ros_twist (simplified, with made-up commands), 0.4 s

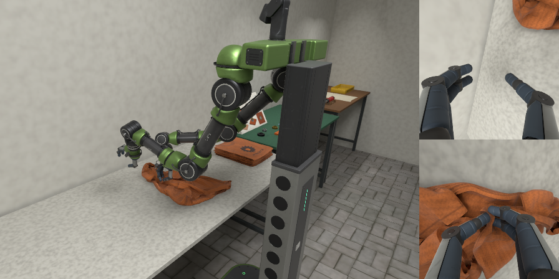R 577 106 845, 27 6 -96, 96 -1 27, 0, tips 0 -5 140, 12 6 144, -12 8 144. L 679 269 991, 73 -15 -66, -68 -13 -72, 58, tips 0 38 146, 12 -37 146, -12 -37 147. Base. Camera -517 1145 1670, 56 -74 -36, -79 -61 3

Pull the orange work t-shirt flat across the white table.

right_twist: {linear: {x: 0.009, y: -0.048, z: 0.107}, angular: {x: 0.01, y: -0.31, z: 0.00}}
right_gripper: {position: 0.000}
right_thumb: {thumb_x: 0.000, thumb_y: 0.000, thumb_z: 0.000}
right_index: {index_x: 0.000, index_y: 0.000, index_z: 0.000}
right_middle: {middle_x: 0.000, middle_y: 0.000, middle_z: 0.000}
left_twist: {linear: {x: -0.010, y: -0.006, z: -0.001}, angular: {x: -0.02, y: -0.01, z: -0.04}}
left_gripper: {position: 0.056}
left_thumb: {thumb_x: 0.000, thumb_y: 0.008, thumb_z: 0.000}
left_index: {index_x: 0.000, index_y: -0.004, index_z: 0.000}
left_middle: {middle_x: 0.000, middle_y: -0.007, middle_z: 0.000}
cmd_vel: {linear: {x: 0.000, y: 0.000}, angular: {z: 0.000}}
